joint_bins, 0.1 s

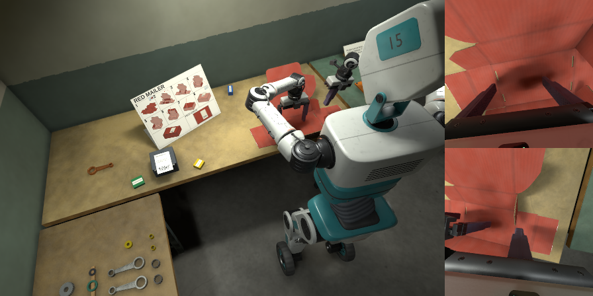R joints 103 33 -112 90 -74 65 -134, 514 -125 903, 4 18 -98, 10 -98 -18, 0. L joints 91 17 -107 78 -79 76 -119, 487 71 838, -11 -1 -99, 4 -100 1, 128. Torso joints 354. Base. Camera -380 553 1895, 60 -6 -80, -20 -98 -7

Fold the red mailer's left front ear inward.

130 125 129 125 132 135 129 0 134 145 128 154 124 124 139 175 128 128 128 128
